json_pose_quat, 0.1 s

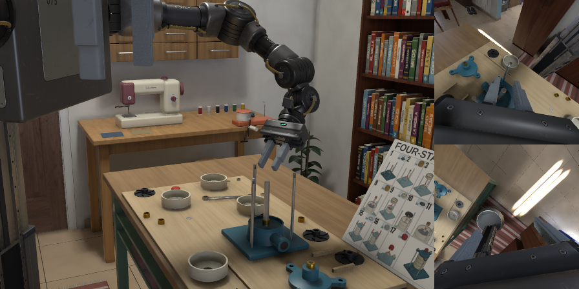R 425 -434 537, 0 0 -100, 0 -100 0, 110. L 497 262 225, -31 -70 -64, -92 40 0, 28. Base. Camera 622 -880 579, -21 94 -26, 98 22 0
{"right": {"position": [0.425, -0.434, 0.537], "rotation": [0.000, -1.000, 0.000, 0.000], "gripper": 0.110}, "left": {"position": [0.497, 0.262, 0.225], "rotation": [0.354, 0.495, -0.759, 0.231], "gripper": 0.028}, "base": [0.000, 0.000, 0.000]}

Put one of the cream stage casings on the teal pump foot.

{"right": {"position": [0.425, -0.435, 0.537], "rotation": [0.000, -1.000, 0.000, -0.001]}, "left": {"position": [0.493, 0.256, 0.231], "rotation": [0.335, 0.507, -0.762, 0.223], "gripper": 0.068}}
